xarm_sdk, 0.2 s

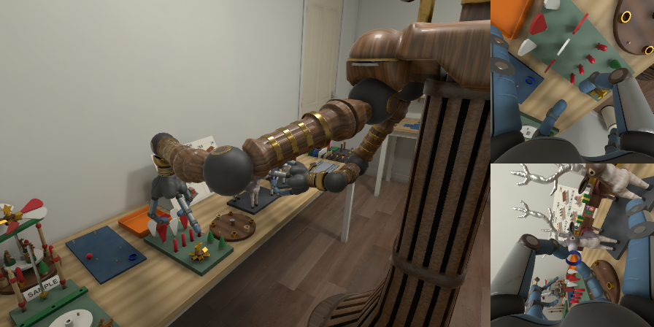R 498 88 203, 99 -1 -17, -14 50 -85, 25, tips 0 -22 162, 127 0 172, 1 23 163, -132 0 169. L 648 520 146, -1 0 -100, -8 -100 0, 39, tips 0 30 163, 143 0 160, 0 -29 163, -146 0 157. Base. Camera -140 1082 711, 58 -73 -35, -79 -62 -2
right.set_servo_cartesian([498.0, 87.6, 203.4, -101.2, 29.6, -96.2])
right.set_gripper_position(110)
right.move_thumb(0.0, -21.7, 162.1)
right.move_index(126.6, -0.1, 171.8)
right.move_middle(0.7, 23.1, 162.5)
right.move_ring(-131.5, 0.2, 169.3)
left.set_servo_cartesian([648.4, 519.5, 146.1, 179.8, 0.6, -4.7])
left.set_gripper_position(171)
left.move_thumb(0.0, 29.6, 163.1)
left.move_index(142.9, 0.2, 160.4)
left.move_middle(0.2, -29.3, 162.5)
left.move_ring(-146.2, -0.2, 157.4)
base.move(0.0, 0.0, 0.0)

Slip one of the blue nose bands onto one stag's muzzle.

right.set_servo_cartesian([495.9, 87.5, 203.7, -101.4, 28.7, -98.2])
right.set_gripper_position(47)
right.move_thumb(0.0, -20.4, 161.2)
right.move_index(127.2, -0.1, 171.1)
right.move_middle(-0.1, 19.7, 160.2)
right.move_ring(-135.2, 0.2, 165.9)
left.set_servo_cartesian([648.1, 519.8, 146.2, 179.9, 0.6, -4.7])
left.set_gripper_position(174)
left.move_thumb(0.0, 30.2, 162.6)
left.move_index(146.6, 0.2, 156.7)
left.move_middle(0.2, -29.7, 162.7)
left.move_ring(-146.4, -0.2, 157.1)
base.move(0.1, 0.0, 0.0)
